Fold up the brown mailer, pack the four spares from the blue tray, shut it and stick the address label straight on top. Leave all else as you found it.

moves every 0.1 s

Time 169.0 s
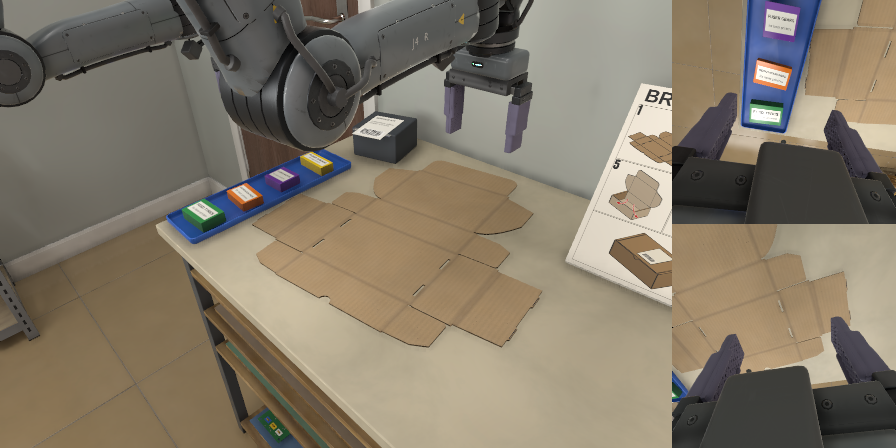C534 R548584421500600500565500424094e487535354 L448589480500600500565500424094e381542420

R500500500500500500460 L500500500500500500460
R509500500500493494460 L512499507505508499460
R522500501500482485460 L532496517513519498460
R527500501500474480500 L544495521517527497500
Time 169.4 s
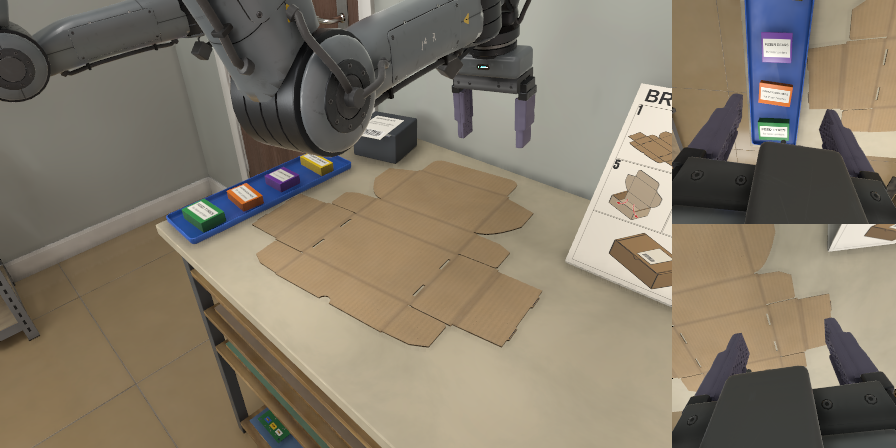C534 R552584421511599500574492433082e490535350 L454588483502600509554506416083e381542425

R523500502500471480460 L545496518517530496460
R514504502499469483460 L542499512516531496460
R507508501498468486466 L539501507514532497465
R499512498498467488500 L534505502513532499500
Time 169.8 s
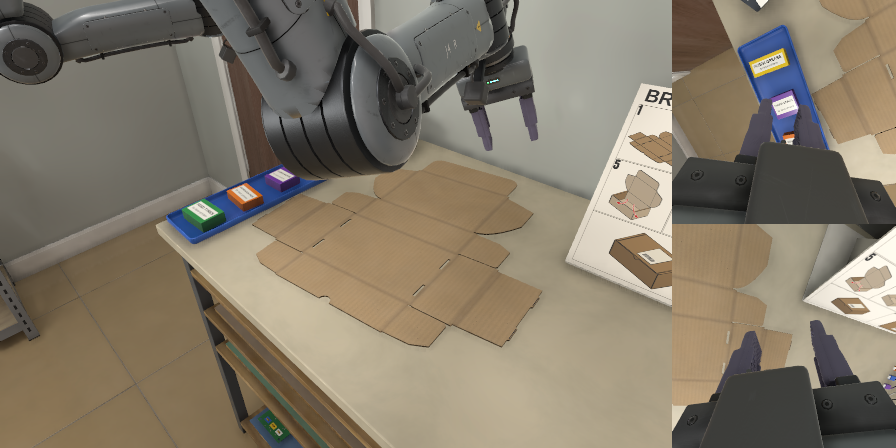C534 R559587422536593511592467479047e498535337 L475588489518594530507529405020e380540440

R491517494497467491500 L527510498511533500500
R482523487495466494500 L516517495509534502500
R476527480493466497500 L505523493507534505500
R471530471492467500500 L489530494504533508500
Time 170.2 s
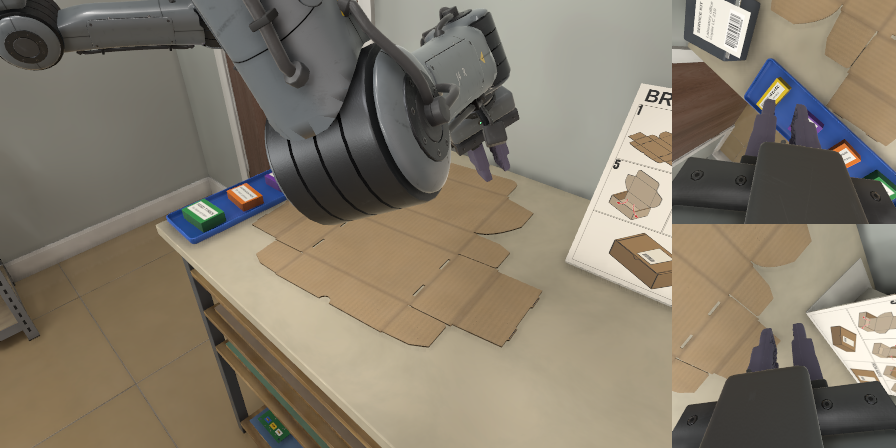C534 R551597415535591521587460530020e501534322 L480596487528591530459540418019e378537450

R467532464491469503500 L474535497500532511500
R474525470493478503500 L474527498499523509500
R489510487497490502500 L487511500500510504500
hold
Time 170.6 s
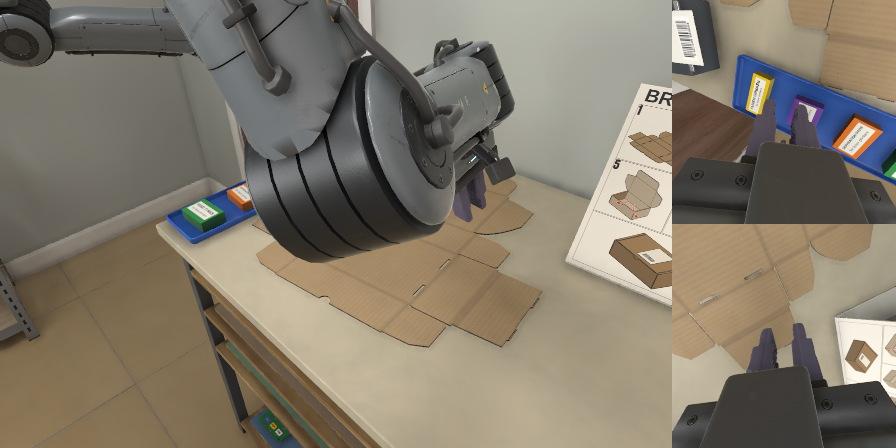C534 R542605405526594522576466555020e499533312 L472605486526594523434534433019e374536451

hold
L500500500
B502495503
B507484511
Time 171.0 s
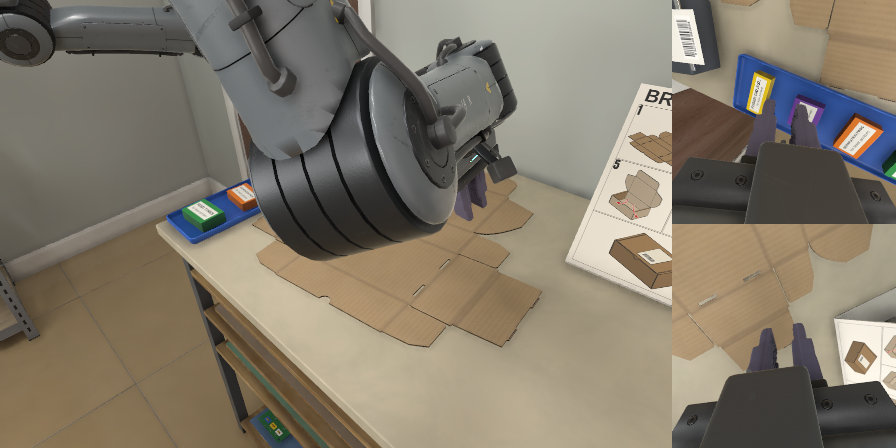C534 R543605406525594522576466555020e500533312 L472605487525594523435534432019e374536451

B513470521
L504500498 B518458530
B521452534
B521453533
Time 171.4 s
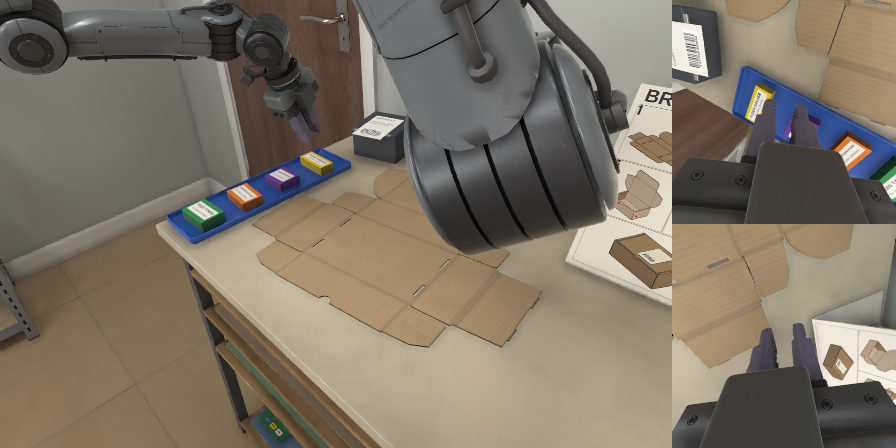C534 R558605408524594524571466562020e521533312 L480605482524594525442534426019e384536440

B518460528
B513472520
B506487510
hold
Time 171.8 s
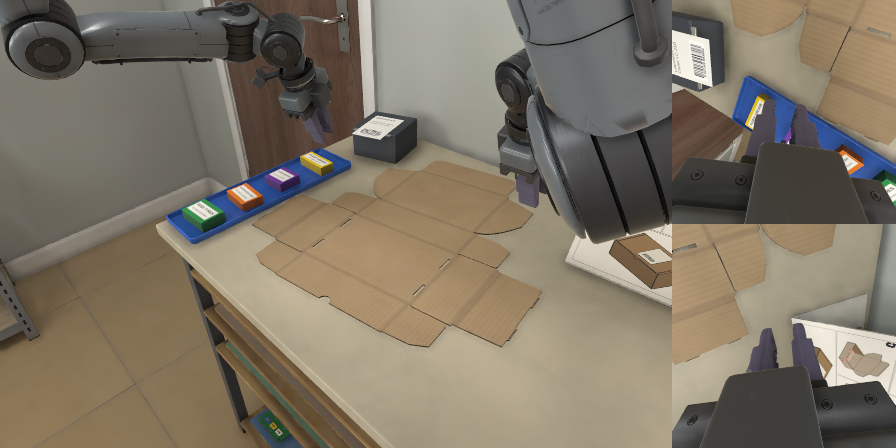C534 R567605411522594526568466565020e537533313 L485605481522594526445534424019e393536432

hold
R499501500
hold
hold
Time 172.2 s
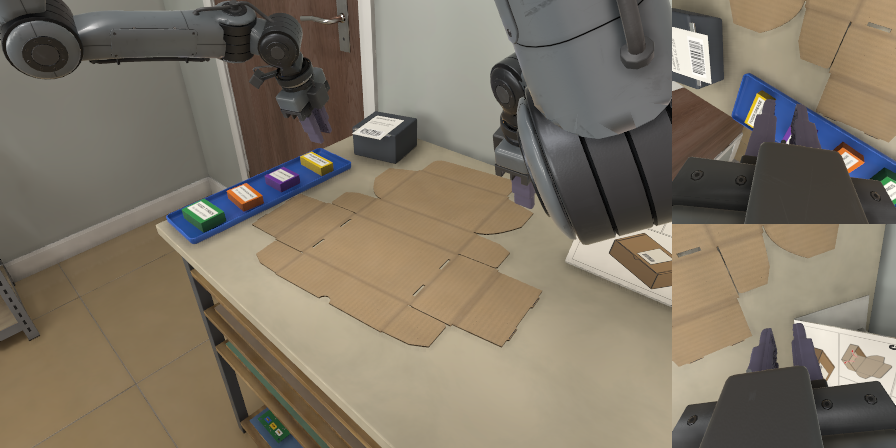C534 R565605411522594526568466565020e536533313 L484605481522594526445534424019e392536432

hold
hold
R500504500e500504500 L500504500e500504500
R500511500e500511500 L500511500e500511500
R500518500e500518500 L500518500e500518500
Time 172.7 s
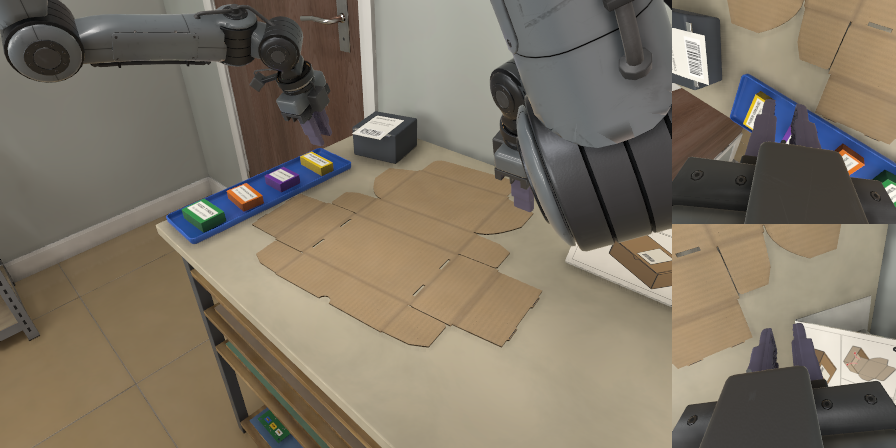C534 R565608411522594526568466565020e537535313 L484607481522594526445534424019e392538432

R500519500e500520500 L500519500e500520500
R500514500e500516500 L500514500e500516500
R500506500e500508500 L500506500e500508500
hold
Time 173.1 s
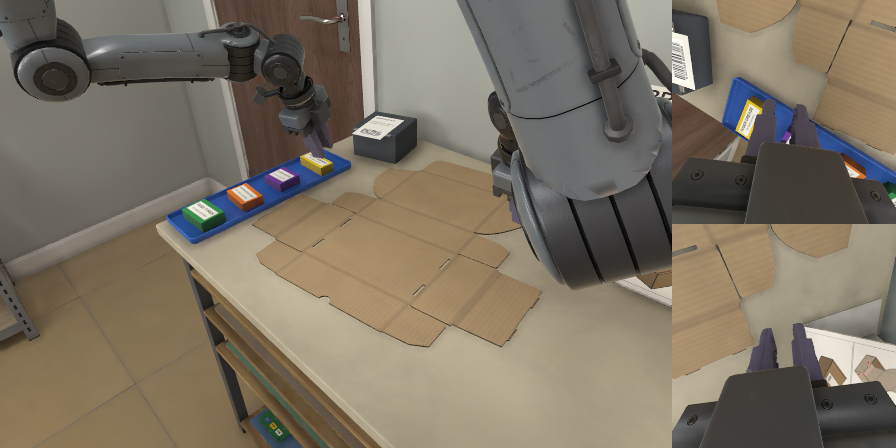C534 R565614411522594526568466565020e537542313 L484613481522594526445534424019e392545432

hold
hold
hold
hold
Le498495511
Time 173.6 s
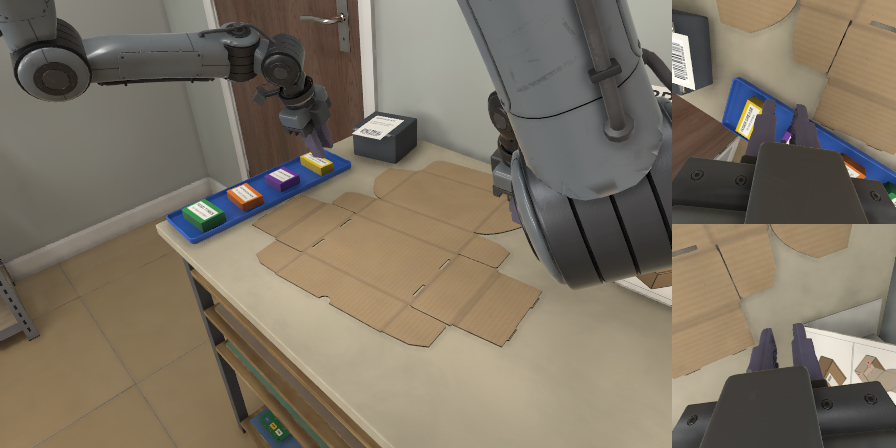C534 R565614411522594526568466565020e537542313 L484614481522594526445534424019e392544432

Le495489523
L500500501e496487528
Le497486528
Le499485528
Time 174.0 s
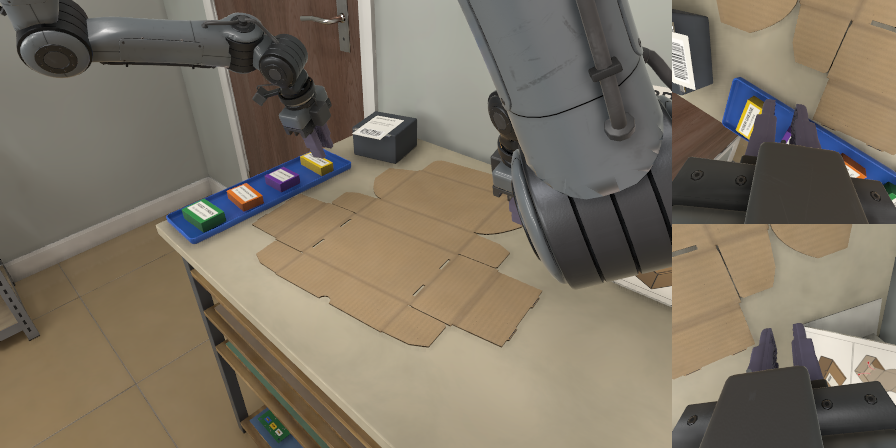C534 R565614411522594526568466565020e537541313 L484614481522594527445534424019e391539443

Le500484527
Le501487520
hold
hold
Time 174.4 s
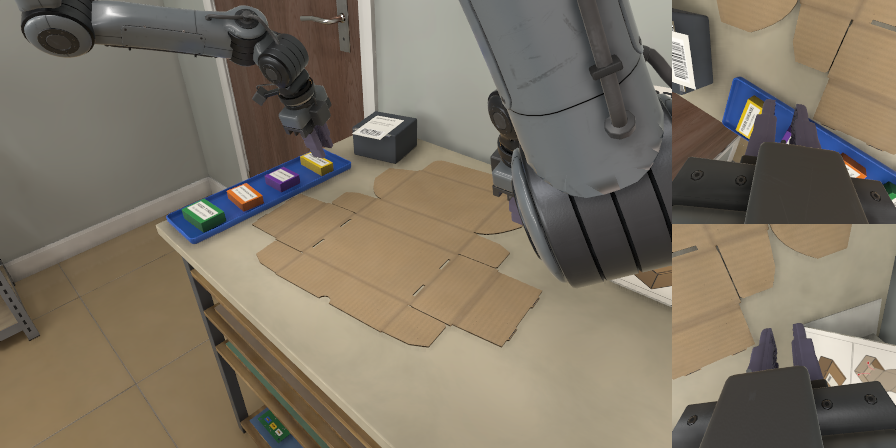C534 R565614411522594526568466565020e537541313 L484614481522594526445534424019e391534451

R502523501491496504500 L502523502494504508500
R504544503482493508500 L503544504489508516500
R505544506482493508500 L506544506488508516500
R503537503484493507500e497496552 L503537504489507515500
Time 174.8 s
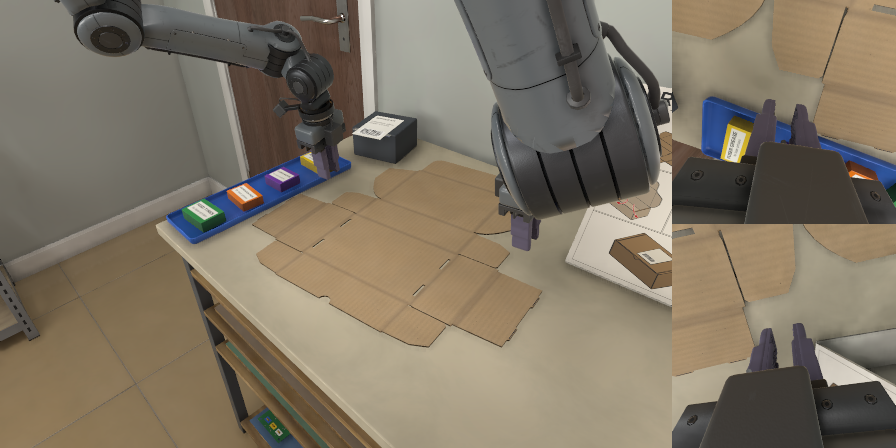C534 R567630412511599506564489576020e538541330 L486630483504599511433511426019e409535452

R499534498486494507500e494495547 L499534500491506513500e555496498
R498524499492497504500e497495531 L499524499495503507500e535498495
R500515499e500497514 L499515499e515499496
R499512498499500500500e500498506 L498512500500500501500e508500498
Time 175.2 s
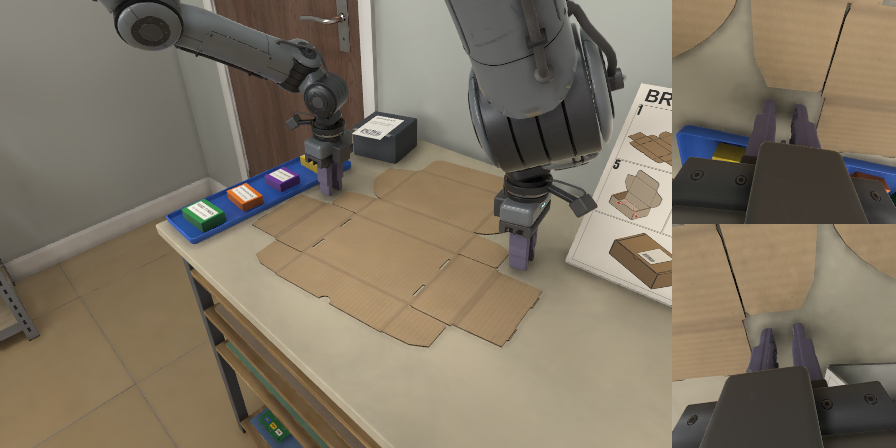C534 R567639412505600496561500580020e537539344 L486639483495600505430500429019e425534451

R500510499 L498511500e506500498
R501506500 Le503500499
L500506500
hold
hold
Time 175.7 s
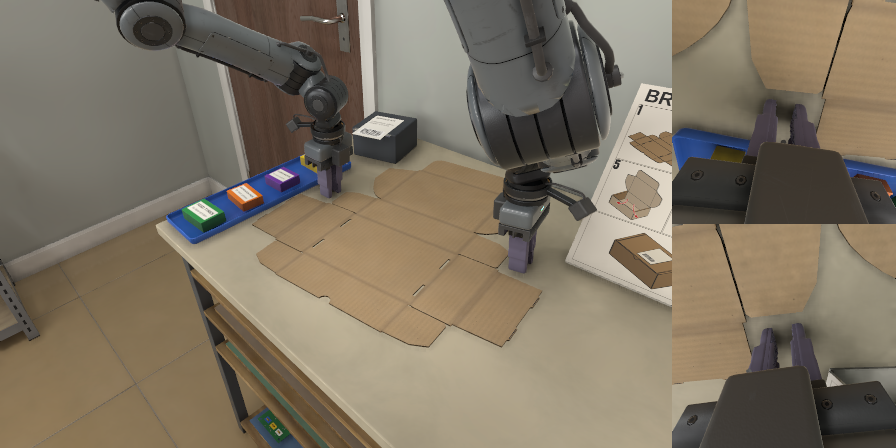C534 R567640412505600496560500580018e537539345 L486640483495600504429500429018e427534450

R495505503500500500500 L503505496500499500500
R490504507501500501500 L506503493500498499500
R484502511502500502500 L509502489499497499500
R483501511504500501500 L509501488499498499500
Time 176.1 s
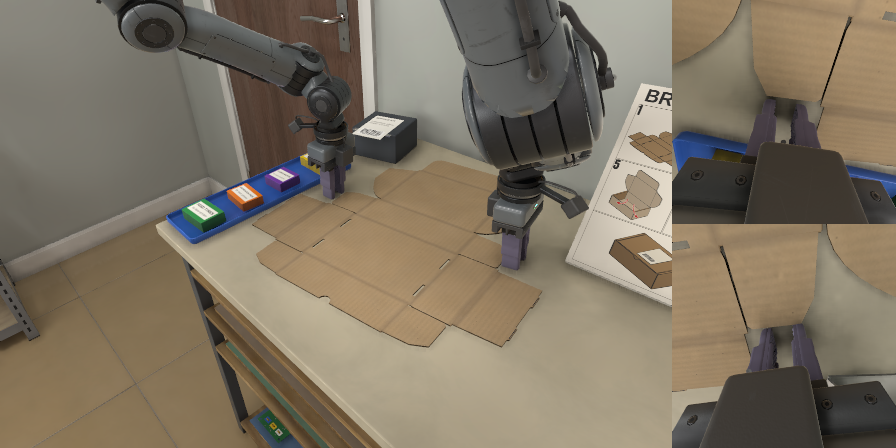C534 R564640415504600497561500579020e536540346 L488640481495600504432500427019e427535450

R490499505512499493500
R493497504521498486500 L505501492499500499500
R490498502518505490500
R489500502509513499500
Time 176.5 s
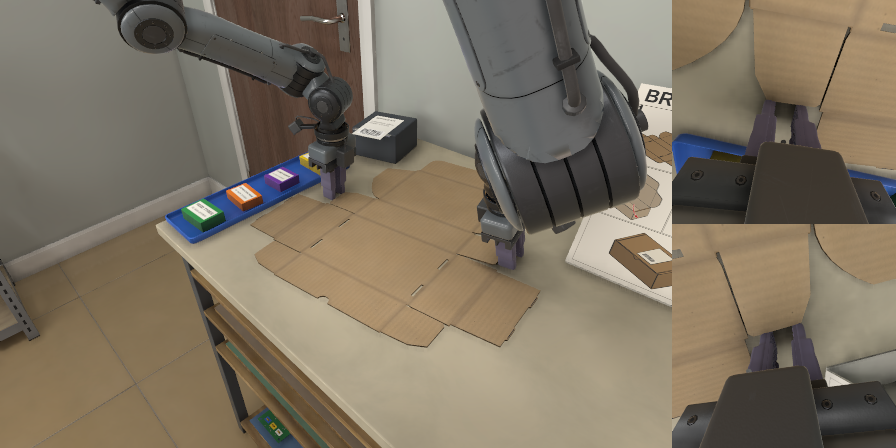C534 R563639415520597517564474573019e535543329 L488640480495600505433500426019e427535449

R490500504496507511500
R491498507486497521500
R489491510489494520500
R488483510498496513500
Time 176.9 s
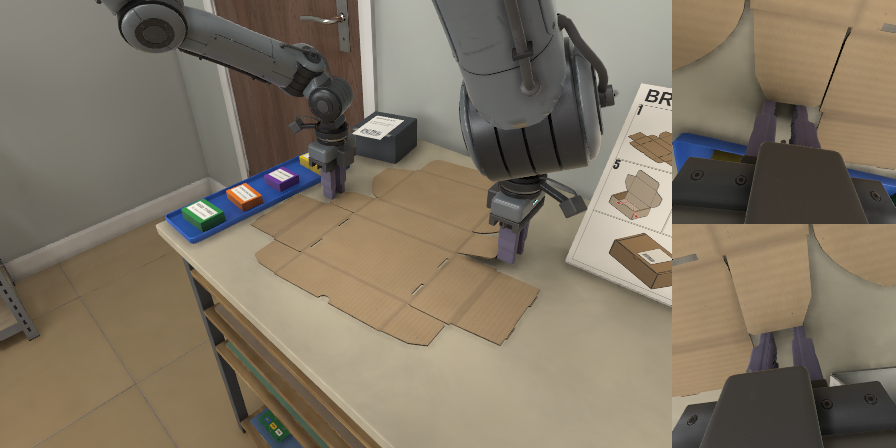C534 R563636416499600502566499575020e534541342 L488640481494600505433500426019e427535449

R484481508503498507500 L505501492
R482478511504499505500 L504501493
R474482518506500507500
R469490522507501509500 L502501496
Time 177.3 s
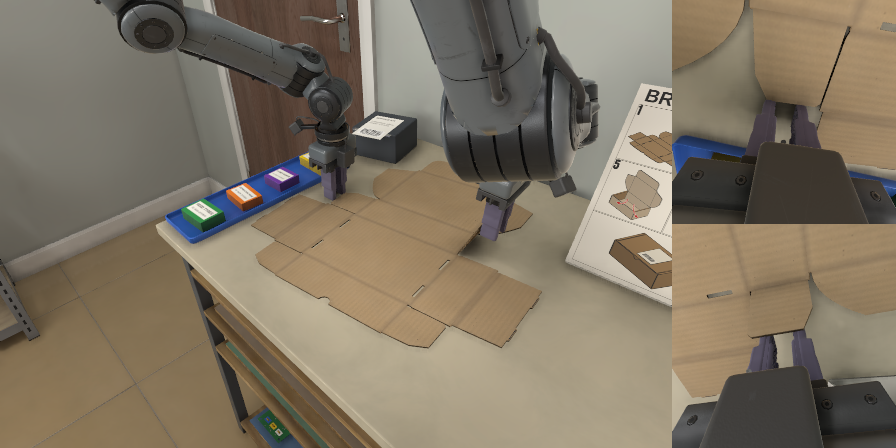C534 R554628422490599509566500576020e531542343 L488640480495600504432500426019e427535449

R468499525507500509500
R470507526506500508500
R474517523504500505500
R478525517
